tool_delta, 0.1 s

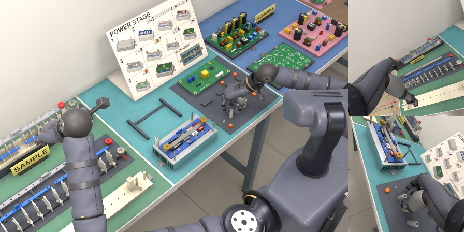R 234 1291 1163, 0 100 0, -99 0 12, 12, tips 15 28 124, 15 66 126, 6 44 74, -10 40 66, -22 39 60. L -287 980 741, 0 100 0, 77 0 -64, 96, tips 15 12 123, 21 -106 124, 4 -106 125, -13 -107 122, -28 -104 102. Base. Camera 1333, 1 75 66, 100 -1 0

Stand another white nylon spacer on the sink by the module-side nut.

R500501505500500500501t500500500i500499500m500500500r500500499l500500500 L500500500 B500500500
